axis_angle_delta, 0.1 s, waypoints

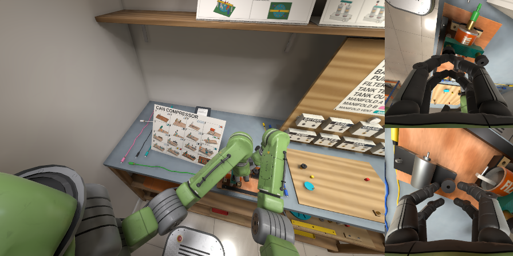R 501 -234 70, 0 0 -100, -42 91 0, 33, tips 18 -25 146, 18 24 146, -18 17 145, -18 -17 145. L 406 -141 142, 7 -25 -97, 97 23 1, 0, tips 18 4 145, 18 -5 146, -18 -5 146, -18 5 146. Base. Camera 107 18 750, 65 15 -74, 23 -97 0

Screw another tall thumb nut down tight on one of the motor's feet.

right position: -0.5 0.5 -0.1; rotation: 0.00 0.00 1.00 26.0; gripper: 3.2; thumb: 0.0 0.0 0.0; index: 0.0 0.0 0.0; middle: 0.0 0.6 0.2; ring: 0.0 -0.6 0.1
left position: -0.1 0.2 -1.2; rotation: -0.16 0.99 0.03 0.5; thumb: 0.0 -1.7 -0.8; index: 0.0 2.7 -1.4; middle: 0.0 2.4 -1.4; ring: 0.0 -2.4 -1.4
base: 0.0 0.0 0.0
